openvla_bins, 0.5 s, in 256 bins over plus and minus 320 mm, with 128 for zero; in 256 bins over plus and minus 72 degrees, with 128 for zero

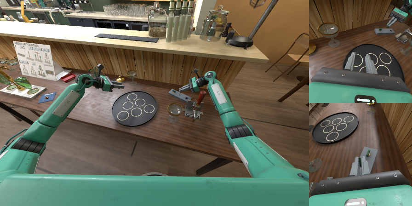R 202 -100 780, -80 31 51, 14 -74 66, 7. L -224 -118 690, 69 -1 72, 58 60 -55, 30. Base. Camera 589, 0 -67 -75

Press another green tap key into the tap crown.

117 115 90 128 130 130 0 137 127 141 128 134 135 68 128 128 128
